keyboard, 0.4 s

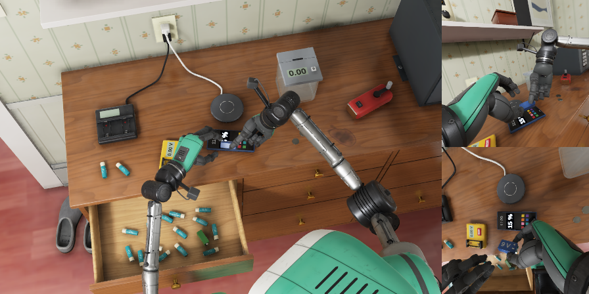R 8 1382 689, -71 52 -47, 18 78 60, 12, tips 16 26 125, 15 64 125, 7 44 66, -10 42 59, -21 41 53. L -46 1340 661, 62 67 41, -14 61 -78, 31, tips 14 -24 125, 23 -70 126, 6 -70 126, -10 -40 66, -21 -39 60. Camera 2327, -2 90 44, 100 2 0

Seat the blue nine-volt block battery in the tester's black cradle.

R> x12 L> d14 f20 w9 i1 q2 l2
